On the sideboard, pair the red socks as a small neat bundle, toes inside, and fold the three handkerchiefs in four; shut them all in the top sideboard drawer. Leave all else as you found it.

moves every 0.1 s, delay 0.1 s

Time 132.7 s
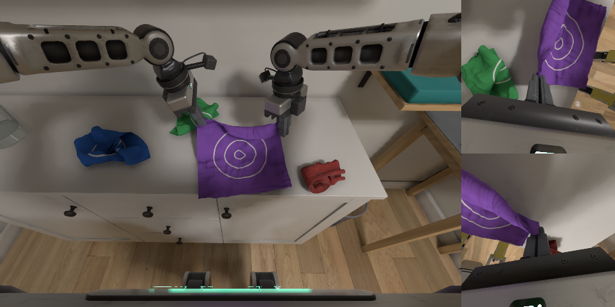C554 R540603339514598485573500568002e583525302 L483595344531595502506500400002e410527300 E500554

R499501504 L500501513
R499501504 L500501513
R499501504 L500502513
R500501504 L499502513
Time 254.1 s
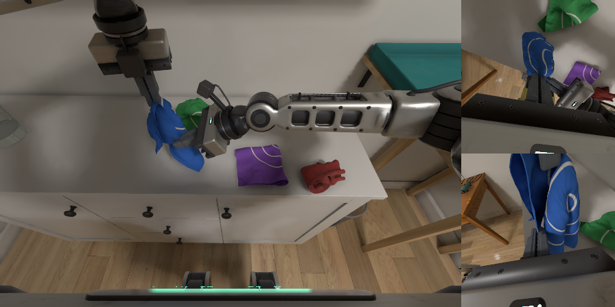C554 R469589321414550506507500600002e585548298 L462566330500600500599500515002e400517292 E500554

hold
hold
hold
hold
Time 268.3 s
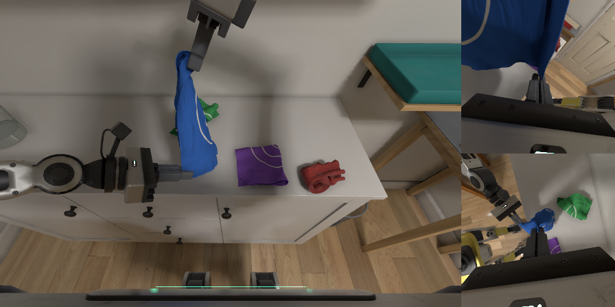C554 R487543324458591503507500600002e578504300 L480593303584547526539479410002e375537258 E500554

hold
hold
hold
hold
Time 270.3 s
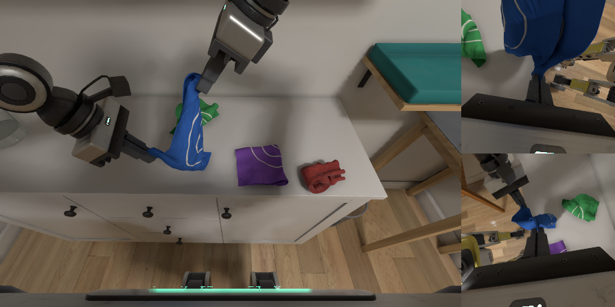C554 R490549318447585504509500600002e588509298 L459584308545589507514501401002e376524262 E500554

R503506494500501502500 L483486503498503510500e501490503
R503506494500502503500 L483487504498504510500e503488505
R503506494500502503500 L483487504499504509500
R502506494500501502500 L483486504499503509500
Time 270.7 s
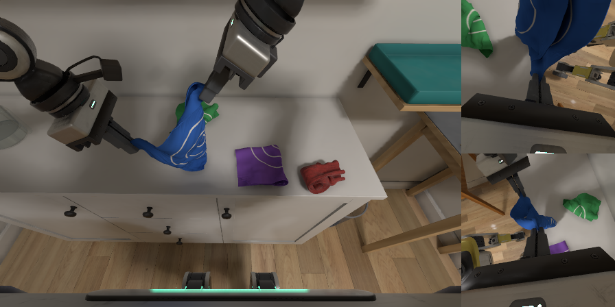C554 R491551315444583506511500599002e592510296 L451578309532595503508500400002e377520263 E500554

R502505495500502502500 L485483503499503508500
R502507496500503502500 L487480502499502507500
R502507496500503502500e505499497 L489478501500502506500
R501507495500503502500 L489478501500502506500
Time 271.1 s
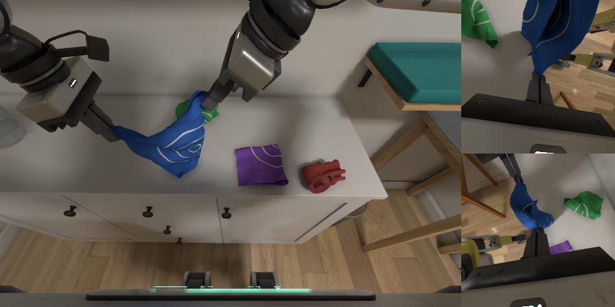C554 R492554313442581508514500599002e594512295 L445570310521598501505500400002e378517263 E500554

R501507495500503501500 L488479502500502506500
R501508496500503501500 L488479502500502506500
R501507496501503502500 L489479502500502506500
R502507496501503502500 L490480501499501506500
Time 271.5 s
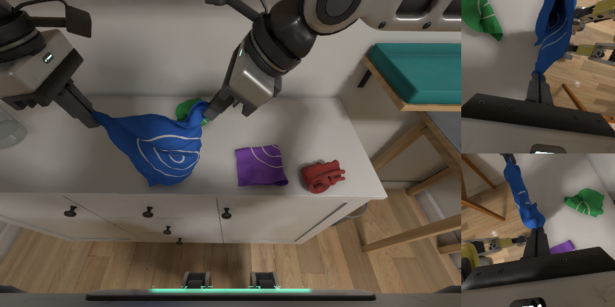C554 R492557311440580511519500598002e596513294 L440561311513599501502501400002e378514264 E500554

L493487501
R500502499 L497495501500500501500
hold
R500500500
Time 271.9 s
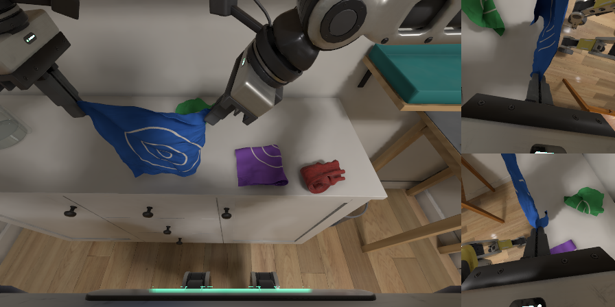C554 R493559310440579513521500598002e597513293 L438556311509600500501500400002e379512264 E500554

hold
hold
hold
hold
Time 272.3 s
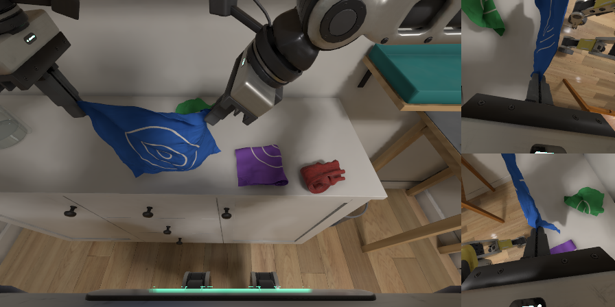C554 R493559310440579513521500598002e597513293 L438556311509600500501500400002e379512264 E500554

hold
hold
hold
hold
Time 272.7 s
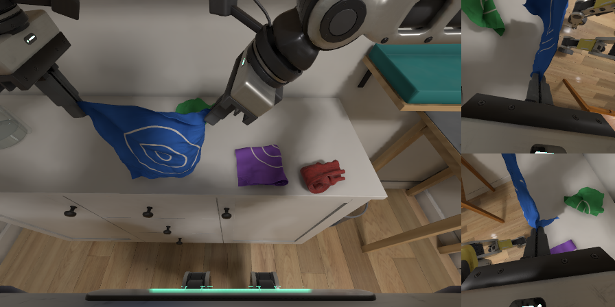C554 R493559310440579513521500598002e597513293 L438556311509600500501500400002e379512264 E500554

hold
hold
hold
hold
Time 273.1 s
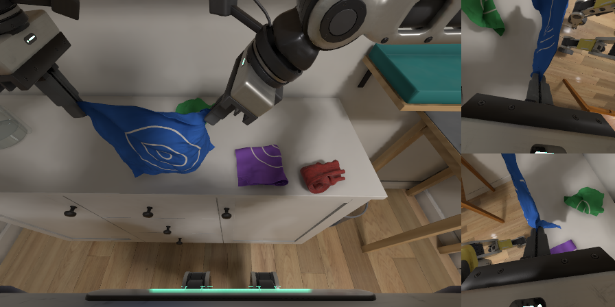C554 R493559310440579513521500598002e597513293 L438556311509600500501500400002e379512264 E500554

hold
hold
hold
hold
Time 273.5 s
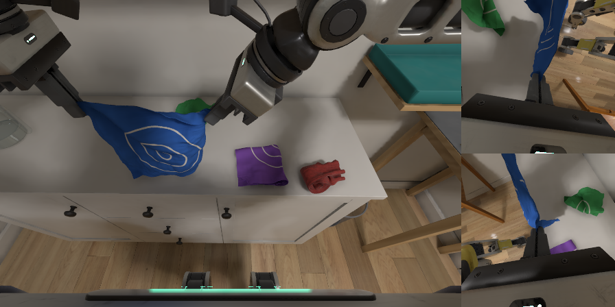C554 R493559310440579513521500598002e597513293 L438556311509600500501500400002e379512264 E500554

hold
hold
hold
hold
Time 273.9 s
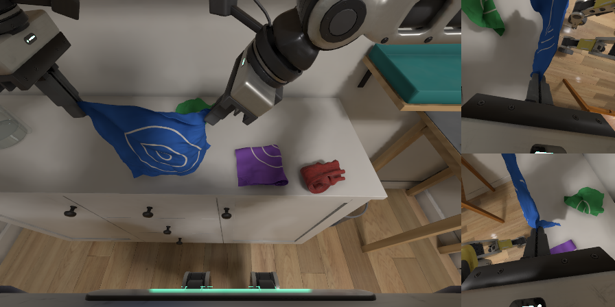C554 R493559310440579513521500598002e597513293 L438556311509600500501500400002e379512264 E500554

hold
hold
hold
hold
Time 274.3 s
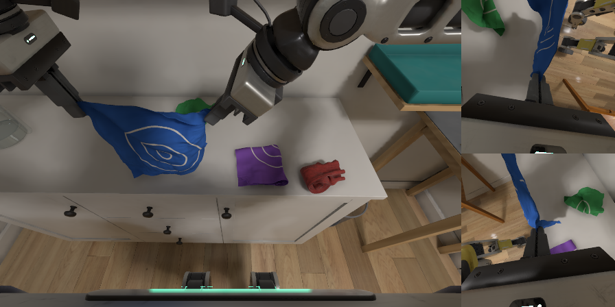C554 R493559310440579513521500598002e597513293 L438556311509600500501500400002e379512264 E500554

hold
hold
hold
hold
